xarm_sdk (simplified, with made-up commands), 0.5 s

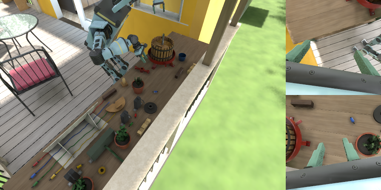R 486 -348 267, 49 2 -87, 2 -100 -1, 46. L 442 458 318, 27 -32 -91, -77 -64 0, 110. Base. Camera 759 -1430 1168, -16 60 -78, 97 26 0
right.set_servo_cartesian([486.0, -347.7, 267.4, -179.7, -29.2, 1.1])
right.set_gripper_position(352)
left.set_servo_cartesian([442.3, 457.7, 318.2, -179.9, -25.0, -50.3])
left.set_gripper_position(850)
base.move(0.0, 0.0, 0.0)

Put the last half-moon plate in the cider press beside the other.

right.set_servo_cartesian([465.0, -422.4, 261.6, -179.7, -29.0, -21.3])
left.set_servo_cartesian([442.4, 457.6, 318.7, -179.8, -25.0, -50.3])
base.move(0.1, -0.1, 0.0)
